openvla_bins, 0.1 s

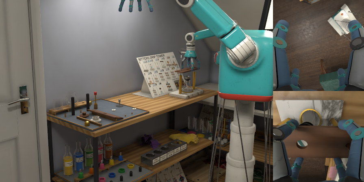R 379 -161 2542, 0 97 23, 100 -2 8, 100, tips 0 -55 124, 54 0 124, 0 58 123, -57 0 123. L -4 -369 1632, 0 97 24, 29 -23 93, 126, tips 0 73 123, 73 0 123, 0 -73 123, -73 0 123. Base. Camera 1493, 0 -97 -24

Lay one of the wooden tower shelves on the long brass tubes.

128 133 129 128 128 128 173 128 128 128 128 128 128 128 128 128 128 128 128 128 128 128 128 128 128 255 128 128 128 128 128 128 128 128 128 128 128 128 128 128 128
